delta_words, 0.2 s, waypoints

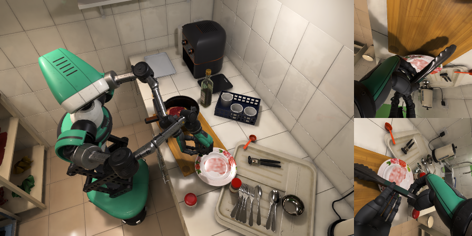R 85 943 561, -21 95 -24, 97 16 -20, 14, tips 15 32 124, 24 61 125, 6 62 125, -10 43 56, -22 41 51. L 83 995 614, 96 16 -24, 24 -90 36, 18, tips 14 -22 124, 22 -56 125, 4 -53 123, -12 -52 120, -27 -53 110. Base. Camera 1123, -3 77 63, 100 4 0

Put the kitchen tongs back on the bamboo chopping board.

R right 1 down 2 away 1 tipaway 0 close 14t501524491i498488496m499489494r500500500l500500500 L down 4 tipaway 0 close 13t500501500i501500500m500499500r500499500l500499500 B500500500
